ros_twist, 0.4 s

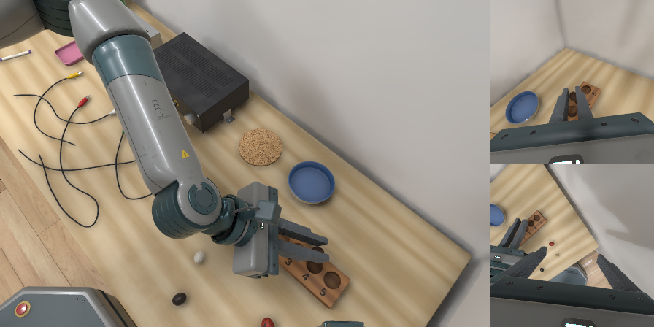R 722 30 225, 0 0 -100, 0 -100 0, 128. L 770 244 65, 76 -3 -64, -3 -100 0, 17. Camera 653 92 611, -2 50 -86, 100 1 -1

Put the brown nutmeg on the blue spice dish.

right_twist: {linear: {x: 0.000, y: 0.001, z: 0.000}, angular: {x: 0.00, y: 0.00, z: 0.00}}
right_gripper: {position: 0.128}
left_twist: {linear: {x: 0.008, y: 0.217, z: 0.007}, angular: {x: 0.00, y: 0.00, z: 0.00}}
left_gripper: {position: 0.016}
